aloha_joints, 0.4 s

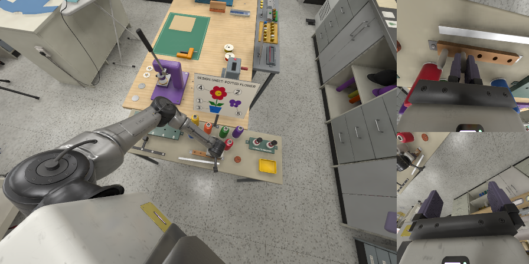R joints 132 71 -113 123 -69 98 -129, 384 -347 603, 0 0 -100, 0 -100 0, 94. L joints 53 20 -107 85 53 -62 107, 395 69 58, 0 0 -100, -46 89 0, 12. Torso joints 669. Base. Head 39 69. Camera 203 35 894, 28 23 -93, 63 -77 0
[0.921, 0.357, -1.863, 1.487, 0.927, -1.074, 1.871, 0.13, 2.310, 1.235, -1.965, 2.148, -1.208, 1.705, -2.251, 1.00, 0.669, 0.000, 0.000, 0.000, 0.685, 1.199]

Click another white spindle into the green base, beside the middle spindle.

[0.981, 0.451, -1.865, 1.649, 0.938, -1.126, 1.906, 0.00, 2.310, 1.234, -1.964, 2.149, -1.206, 1.704, -2.249, 1.00, 0.668, 0.000, 0.000, 0.000, 0.684, 1.199]
